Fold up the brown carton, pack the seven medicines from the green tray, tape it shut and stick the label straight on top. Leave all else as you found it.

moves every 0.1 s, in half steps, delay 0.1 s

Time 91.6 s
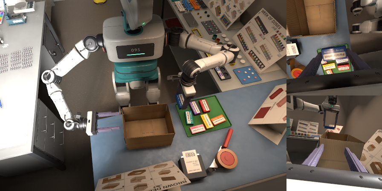C557 R461732359600500510510500400076e360707415 L543716379500600500482500598087e604670422

L378500452498504501500e411470419
L377504450498504501500e404488423
L377506450500506503500e398492432
L375504451
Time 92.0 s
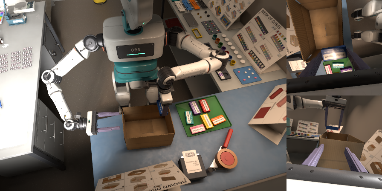C557 R461732359600500510510500400076e361707415 L516716369501600501485499599087e584662404

L375504451497504502500
L380504452497506502500
L389504454
L402504459498504501500
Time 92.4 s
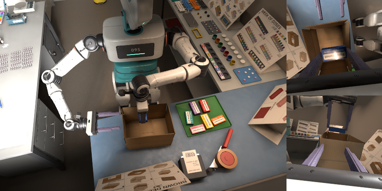C557 R461732359600500510510500400076e360707415 L489716359501600501488499599087e558661393

L418504467
L444502476
L476502487
hold
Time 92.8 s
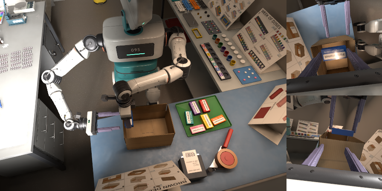C557 R461732359600500510510500400076e360707415 L474717353501600501489499599087e538660391

L502502499500502503500
hold
L500500500498500501500
hold
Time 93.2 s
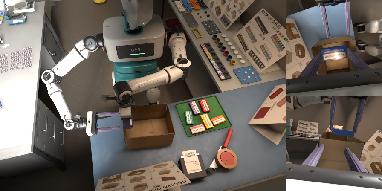C557 R461732359600500510510500400076e360707415 L474717353500600500490500599087e538661391

hold
L500526500
L503556500
L503580500
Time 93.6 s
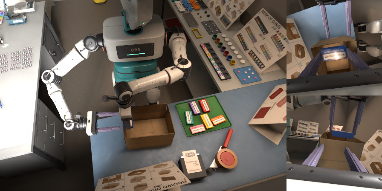C557 R461732359600500510510500400076e360707415 L474721353500600500490500599087e539662391

L502592499
L498604501
L500610500
L500612500
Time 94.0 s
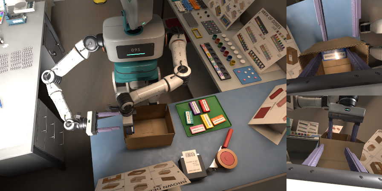C557 R461732359600500510510500400076e360707415 L474742353500600500490500599087e540672389

L500610500
L500596500500500500500
L500574500
L500540500
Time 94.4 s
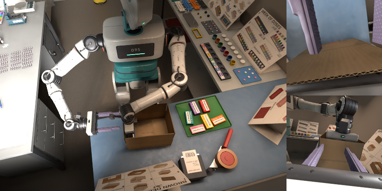C557 R461732359600500510510500400076e360707415 L474764353500600500490500599087e539684389

hold
hold
L500500500
L500500500500500500514
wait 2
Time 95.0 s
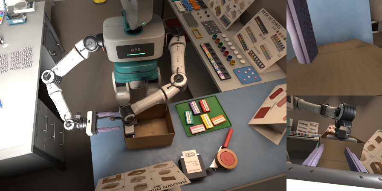C557 R461732359600500510510500400076e360707415 L474767353500600500490500599087e539687390

hold
L500494500
L500470500
L500440500
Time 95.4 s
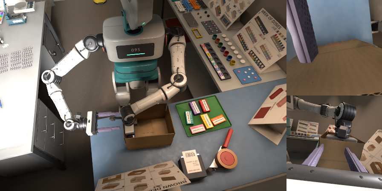C557 R461732359600500510510500400076e360707415 L474766353500600500490500599101e539687390

L500414500
L500398500
L500386500
L500378500
